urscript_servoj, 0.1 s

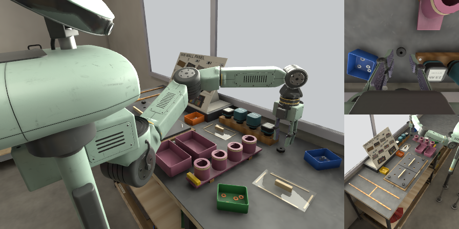R joints -30 110 95 77 70 90 -45, 811 -94 64, 0 0 -100, 1 100 0, 40. Torso joints 581. Base. Camera 96 -447 514, 48 77 -42, 83 -55 -7
servoj([-0.5273, 1.9123, 1.6529, 1.3436, 1.2203, 1.5744, -0.7889])
rq_move(171)
set_torso([0.581])
set_base([0.000, 0.000, 0.0000])

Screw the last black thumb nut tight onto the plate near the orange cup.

servoj([-0.5314, 1.8807, 1.6773, 1.3729, 1.2458, 1.5354, -0.8044])
